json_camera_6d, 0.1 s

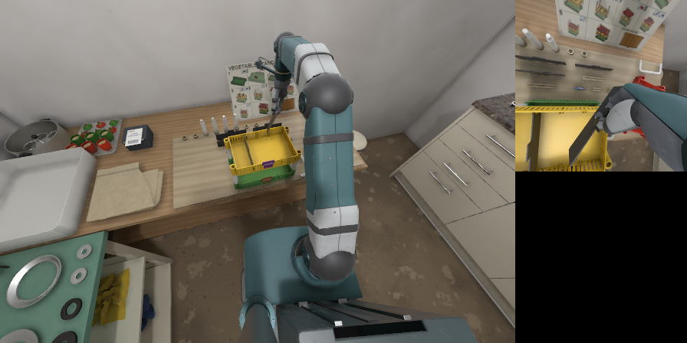R 69 -245 748, -23 94 26, 34 -18 93, 0, tips 20 54 115, 21 42 64, 5 42 113. Base. Head -4 58. Camera 766, 0 -54 -84
{"arm": {"position": [0.069, -0.245, 0.748], "rotation": [-0.913, -0.304, 0.273, 0.336, -0.177, 0.925], "gripper": 0.000, "thumb": [0.020, 0.054, 0.115], "index": [0.021, 0.042, 0.064], "middle": [0.005, 0.042, 0.113]}, "base": [0.000, 0.000, 0.000], "head": [-0.064, 1.006]}

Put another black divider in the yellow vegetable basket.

{"arm": {"position": [0.072, -0.218, 0.726], "rotation": [-0.983, -0.132, 0.128, 0.157, -0.239, 0.958], "gripper": 0.000, "thumb": [0.010, 0.056, 0.114], "index": [0.021, 0.041, 0.064], "middle": [0.005, 0.041, 0.112]}, "base": [0.000, 0.000, 0.000], "head": [-0.064, 1.006]}
